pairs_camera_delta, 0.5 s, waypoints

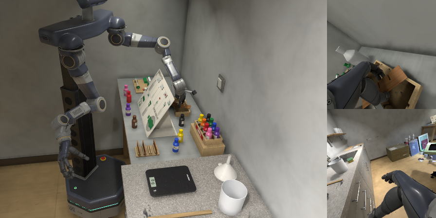R -382 262 1269, 68 71 16, -33 49 -81, 96, tips 15 -12 123, 21 106 124, 4 106 125, -13 107 122, -28 104 102. L 119 -34 1958, -15 82 55, -31 49 -81, 40, tips 15 -17 124, 24 -72 125, 6 -72 126, -10 -41 58, -22 -41 52. Base. Camera 1067, 6 -84 -54

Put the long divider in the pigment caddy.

R: position x=+0 y=+0 z=+0 thumb thumb_x=+0 thumb_y=+0 thumb_z=+0 | L: position x=-9 y=+2 z=+2 rotation rx=+0.3 ry=-4.3 rz=-2.8 grip=-21 thumb thumb_x=+1 thumb_y=-9 thumb_z=-1 index index_x=-1 index_y=+5 index_z=-1 middle middle_x=+0 middle_y=+6 middle_z=-1 ring ring_x=+0 ring_y=-1 ring_z=-1 little little_x=+1 little_y=+1 little_z=+0 | base forward=+0 left=+0 turn_left=+0.0
